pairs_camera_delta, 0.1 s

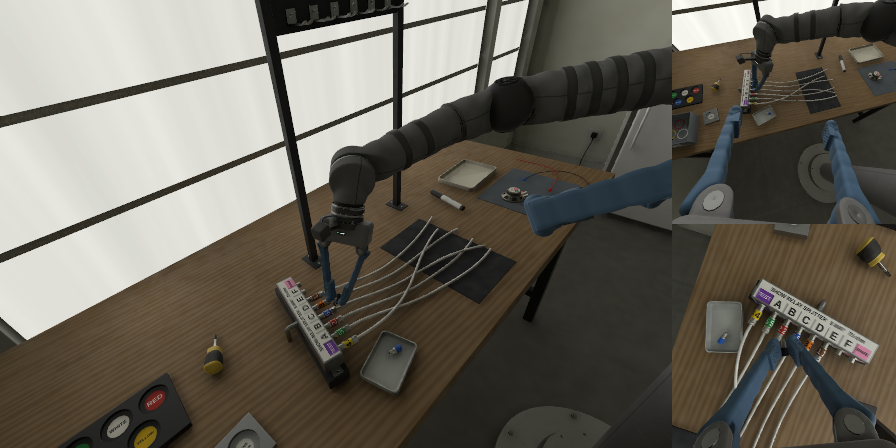R 3 146 645, -11 96 26, -93 -19 31, 10. L 234 -21 279, -26 22 94, 93 -18 31, 124. Camera 584, -11 -80 -59

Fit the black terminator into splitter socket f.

R: position x=-21 y=-15 z=+21 rotation rx=+1.4 ry=+8.7 rz=+7.5 grip=-10
